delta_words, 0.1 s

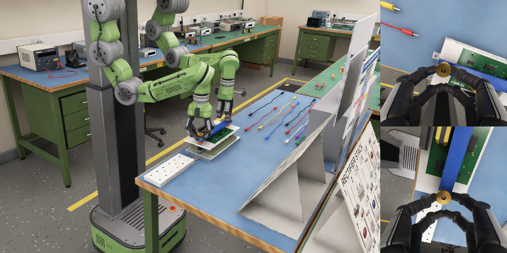R 53 572 1113, 0 100 0, 95 0 -32, 22, tips 17 -19 146, 18 20 146, -18 5 141, -18 -5 141. L 170 571 1313, -1 100 0, -31 0 -95, 23, tips 19 18 146, 18 -20 146, -18 -5 141, -18 5 141. Base. Camera 1472, 1 43 90, 100 -3 0

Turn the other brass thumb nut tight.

R left 5 away 3 cw 21 close 15t501526487i500462480m500480487r500521488 L right 4 away 6 cw 20 tipright 1 close 15t499474488i499538480m500521487r500479487 B500500500
